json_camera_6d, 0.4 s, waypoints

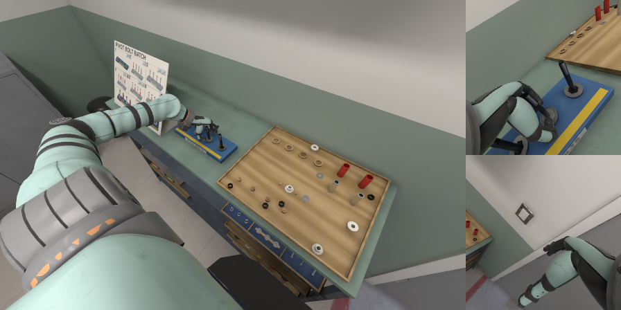R 510 47 20, 5 63 77, 64 -61 46, 81, tips 13 -10 103, 18 89 104, 3 90 105. L -94 -70 768, 20 75 62, -79 50 -35, 18, tips 14 -18 90, 14 -61 91, 5 -37 62. Base. Head 40 47. Camera 582, -6 -63 -77
{"right": {"position": [0.510, 0.047, 0.020], "rotation": [-0.763, -0.473, 0.440, 0.644, -0.614, 0.456], "gripper": 0.081, "thumb": [0.013, -0.010, 0.103], "index": [0.018, 0.089, 0.104], "middle": [0.003, 0.090, 0.105]}, "left": {"position": [-0.094, -0.070, 0.768], "rotation": [0.574, 0.424, -0.701, -0.793, 0.501, -0.346], "gripper": 0.018, "thumb": [0.014, -0.018, 0.090], "index": [0.014, -0.061, 0.091], "middle": [0.005, -0.037, 0.062]}, "base": [0.000, 0.000, 0.000], "head": [0.701, 0.819]}

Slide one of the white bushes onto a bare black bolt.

{"right": {"position": [0.510, 0.047, 0.020], "rotation": [-0.764, -0.474, 0.438, 0.644, -0.614, 0.456], "gripper": 0.081, "thumb": [0.013, -0.010, 0.103], "index": [0.018, 0.089, 0.104], "middle": [0.003, 0.090, 0.105]}, "left": {"position": [-0.099, -0.124, 0.702], "rotation": [0.574, 0.424, -0.701, -0.793, 0.501, -0.346], "gripper": 0.017, "thumb": [0.014, -0.018, 0.090], "index": [0.014, -0.061, 0.092], "middle": [0.005, -0.036, 0.063]}, "base": [0.000, 0.000, 0.000], "head": [0.701, 0.819]}
